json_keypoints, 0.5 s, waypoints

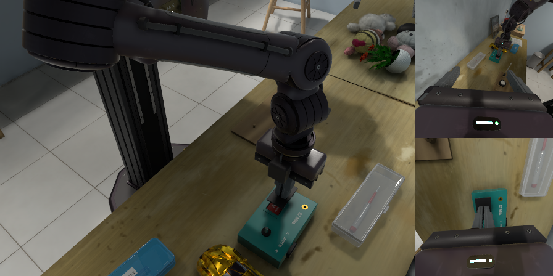R 497 -157 67, 0 0 -100, 100 -4 0, 3. L 502 250 270, 28 -88 -39, -94 -33 7, 110. Base. Camera 633 -543 619, -44 54 -72, 80 59 -5
{"right": {"points": [496.9, -156.8, 186.8, 485.4, -156.2, 66.8, 508.1, -157.0, 66.8]}, "left": {"points": [468.4, 355.8, 316.3, 441.1, 228.8, 274.5, 563.3, 272.2, 265.0]}, "base": [0.0, 0.0, 0.000]}

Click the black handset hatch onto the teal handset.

{"right": {"points": [495.5, -162.5, 178.7, 485.6, -161.1, 58.7, 505.8, -161.8, 58.8]}, "left": {"points": [468.5, 356.0, 316.1, 441.4, 229.0, 274.3, 563.5, 272.5, 265.0]}, "base": [0.2, 0.0, 0.000]}
